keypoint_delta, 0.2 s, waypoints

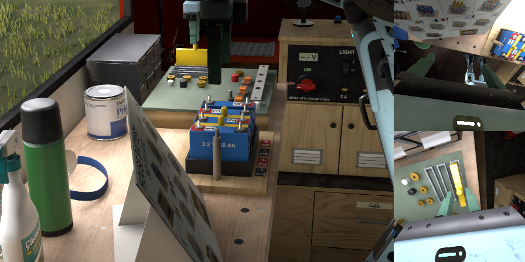R -14 511 1963, -1 100 0, 18 0 98, 30. L 34 324 1059, 0 100 0, 17 0 99, 110. Base. Camera 669, -1 39 92, 100 2 0

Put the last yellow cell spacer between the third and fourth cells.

R500514500500500500500500500 L500500500500500500500500500 B500500500
